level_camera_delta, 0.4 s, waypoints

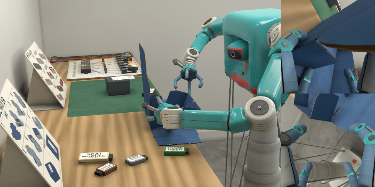R 199 499 1969, -16 49 -86, 13 87 47, 96, tips 0 -55 123, 55 0 123, 0 55 123, -55 0 123. L 59 510 1616, -14 20 97, -32 -94 15, 94, tips 0 55 123, 54 0 123, 0 -53 124, -55 0 124. Base. Camera 1372, -1 26 97, 100 4 0

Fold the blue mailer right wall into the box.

R536557511492487559501t500500500i501500500m500500500r499500500 L503512499500500499529t500500500i495500500m500464486r500500500 B500500500
